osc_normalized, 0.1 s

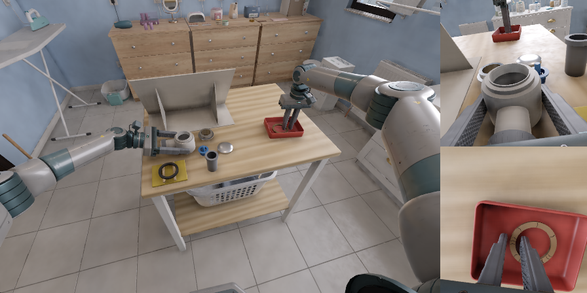R 752 -459 19, 0 0 -100, 10 99 0, 22. L 716 29 29, 6 -94 -34, -100 -7 0, 83. Camera 136 -16 596, 68 -13 -72, -18 -98 0

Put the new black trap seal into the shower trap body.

[-0.003, 0.009, 0.089, 0.000, 0.000, 0.000, 0.66, 0.000, 0.000, 0.000, 0.000, 0.000, 0.000, -0.15]
